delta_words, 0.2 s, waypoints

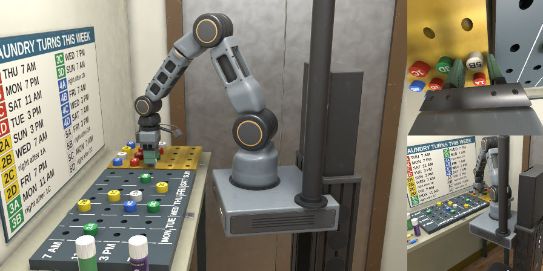R -188 489 1337, 0 100 0, -9 0 -100, 45. Base. Camera 540, 0 29 96, 100 2 0

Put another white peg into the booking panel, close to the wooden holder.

R down 11 tipaway 0 close 22
